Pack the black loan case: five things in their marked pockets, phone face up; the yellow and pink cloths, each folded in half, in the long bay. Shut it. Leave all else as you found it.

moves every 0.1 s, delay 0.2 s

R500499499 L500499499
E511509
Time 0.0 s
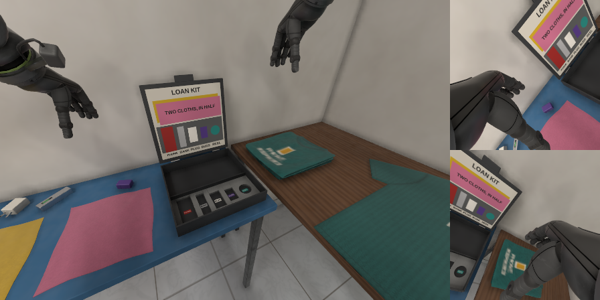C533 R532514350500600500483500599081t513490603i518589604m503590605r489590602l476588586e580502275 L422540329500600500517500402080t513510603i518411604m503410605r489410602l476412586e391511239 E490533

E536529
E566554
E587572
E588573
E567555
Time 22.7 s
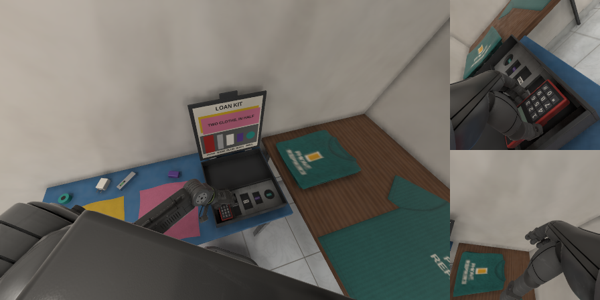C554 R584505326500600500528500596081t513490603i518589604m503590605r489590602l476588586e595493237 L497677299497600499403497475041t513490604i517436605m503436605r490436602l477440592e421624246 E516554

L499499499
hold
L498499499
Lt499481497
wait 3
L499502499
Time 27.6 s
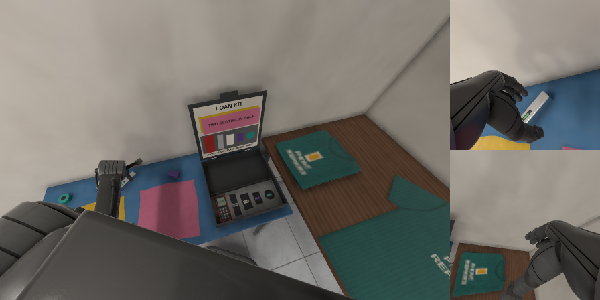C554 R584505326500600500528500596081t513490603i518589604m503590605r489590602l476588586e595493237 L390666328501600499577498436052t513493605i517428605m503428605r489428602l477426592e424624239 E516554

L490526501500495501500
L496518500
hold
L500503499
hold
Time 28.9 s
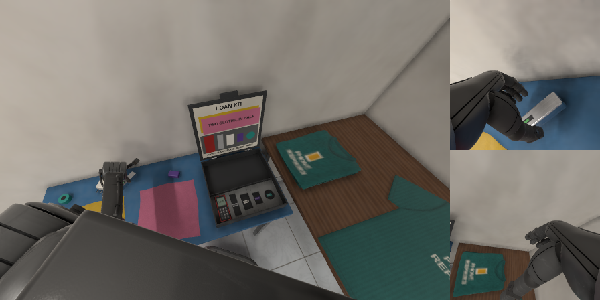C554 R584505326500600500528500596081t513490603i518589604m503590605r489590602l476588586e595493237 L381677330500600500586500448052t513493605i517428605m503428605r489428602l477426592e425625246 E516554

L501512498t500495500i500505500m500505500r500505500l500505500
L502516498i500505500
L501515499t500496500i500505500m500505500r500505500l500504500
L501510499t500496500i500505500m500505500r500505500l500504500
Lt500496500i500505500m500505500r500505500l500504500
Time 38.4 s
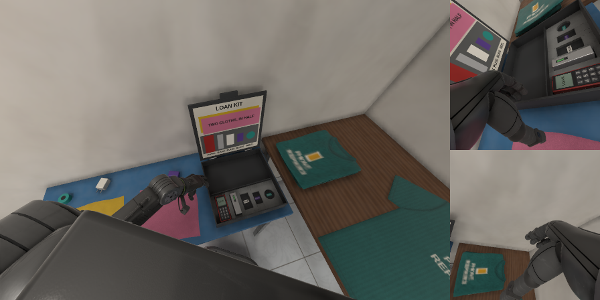C554 R584505326500600500528500596081t513490603i518589604m503590605r489590602l476588586e595493237 L469664309501600500436500423062t513498604i518423606m504423605r490423602l477423591e405615237 E516554

L419500510500452501500
L419500509500451502500
L419500509500450502500
L419501509500450502500
L420501509500450501500e528516507
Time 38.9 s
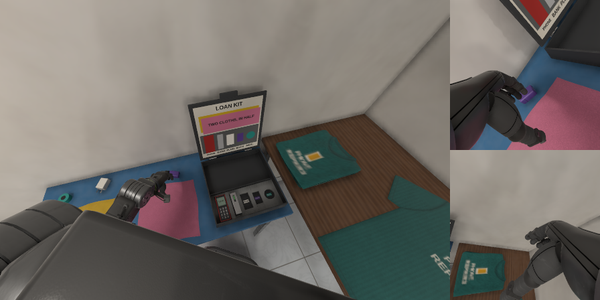C554 R584505326500600500528500596081t513490603i518589604m503590605r489590602l476588586e595493238 L436663314501600500497500400062t513498604i518423606m504423605r490423602l477423591e411614220 E516554

L420501509500451501500e514513517
L420500509500452501500e508512526
L419499510500454501500
L419499510501456501500e511514542
L420499510500458501500e507512548
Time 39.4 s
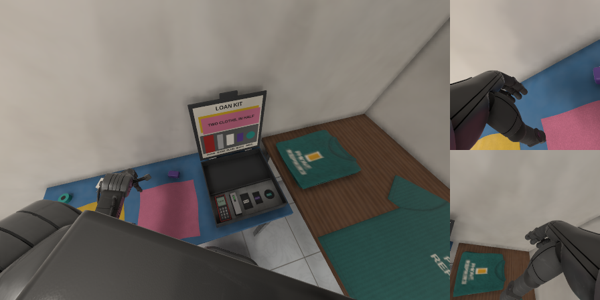C554 R584505326500600500528500596081t513490603i518589604m503590605r489590602l476588586e595493237 L403663318501600500561500421062t513498604i518423606m504423605r490423602l477423591e420620223 E516554

L421500510500461501500
L423501510500464501500
L431506508500469501500
L440512507500474501500
L455520505500481501500
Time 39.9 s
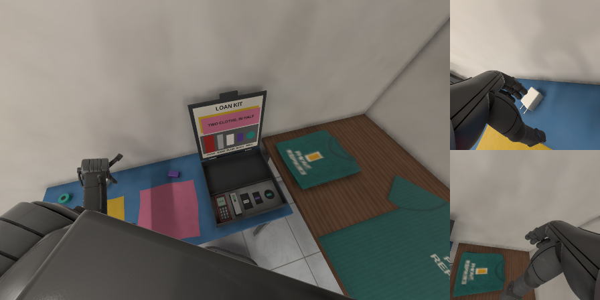C554 R584505326500600500528500596081t513490603i518589604m503590605r489590602l476588586e595493237 L371664323501600500594500466062t513498604i518423606m504423605r490423602l477423591e421623241 E516554

L469526503500487501500
L482527501500492501500
L491525500
L497517499
L499509499
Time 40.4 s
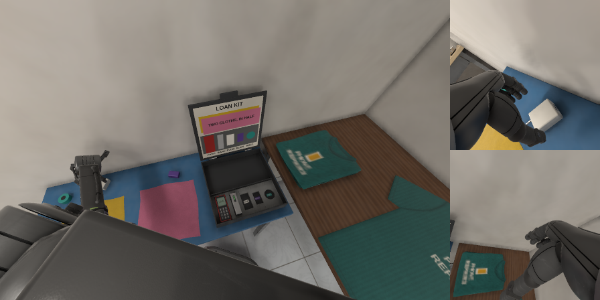C554 R584505326500600500528500596081t513490603i518589604m503590605r489590602l476588586e595493237 L355673325500600500599500488062t513499604i518423606m504423605r490423602l477423591e417621256 E516554

hold
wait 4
L501499499
hold
hold
L501499499
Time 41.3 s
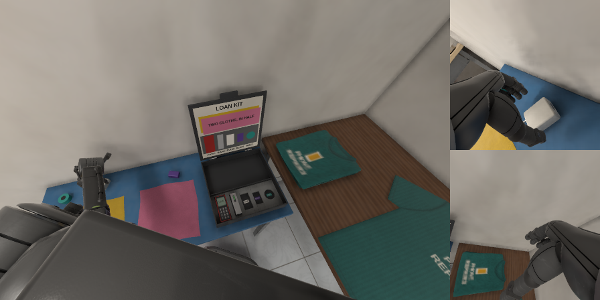C554 R584505326500600500528500596081t513490603i518589604m503590605r489590602l476588586e595493237 L355676325500600500599500489062t513499604i518423606m504423605r490423602l477423591e417621257 E516554

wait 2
L501506499t500494500i500504500m500505500r500505500l500505501
L502512499l500505501
L503517499i500504500m500505500r500505500l500505500
L502516499t500495500i500504500m500505500r500505500l500501499
L502511499t500495500i500504500m500505500r500505500l499499499
Lt500495500i500504500m500505500r500505500l499498498
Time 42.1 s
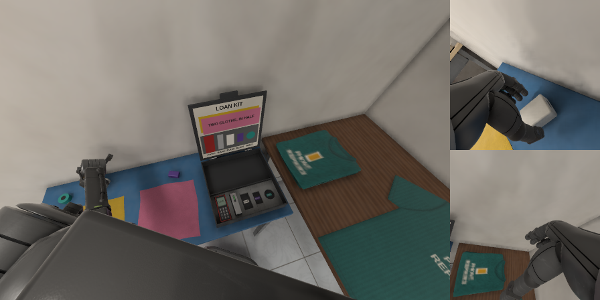C554 R584505326500600500528500596081t513490603i518589604m503590605r489590602l476588586e595493237 L355679325500600500599500489053t513493604i518427606m504428605r490428602l478430593e418621258 E516554

Lt500495500i500504500m500505500r500505500
Lt500496500i500504500m500505500r500505500
Lt500496500i500505500m500505500r500505500l500502499
Lt500496500i500505500m500505500r500505500l500505500
Lt500496500i500506500m500505500r500505500l500506500
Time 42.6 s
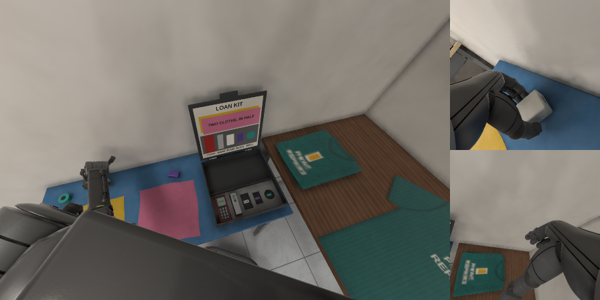C554 R584505326500600500528500596081t513490603i518589604m503590605r489590602l476588586e595493237 L356682325500600500599500489040t513487604i518433606m504435605r490435602l477430592e418621259 E516554

Lt500501500i500506500m499500500r500505500l500506500
Li500506500r499500500l500505500
Lt500495499i500502499m500502499r500501500l500507500
Lt500486498i500504499m500504499r500501500
Lt501479496i500507498m501506499r501503499
